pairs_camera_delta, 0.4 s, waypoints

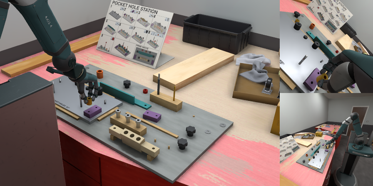R -195 22 1294, -1 87 50, 57 -41 72, 13, tips 15 33 124, 24 60 125, 6 62 126. Base. Camera 779, 1 -87 -50

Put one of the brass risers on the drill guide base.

position x=-40 y=-42 z=+45 rotation rx=+0.0 ry=-6.7 rz=-3.8 grip=-13 thumb thumb_x=+1 thumb_y=+20 thumb_z=-7 index index_x=-2 index_y=-8 index_z=-3 middle middle_x=-1 middle_y=-12 middle_z=-5 | base forward=+0 left=+0 turn_left=+0.0
